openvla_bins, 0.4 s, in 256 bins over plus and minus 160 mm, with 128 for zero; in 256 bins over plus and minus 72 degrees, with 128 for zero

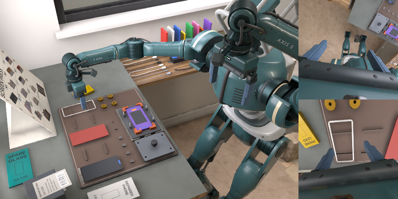R -315 7 1363, 3 77 63, 54 52 -66, 81. L 216 -29 816, 2 77 64, -56 -52 65, 110. Base. Camera 936, -2 -77 -64

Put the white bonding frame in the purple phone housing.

116 136 143 129 139 137 189 128 128 128 128 128 128 255 128 128 128
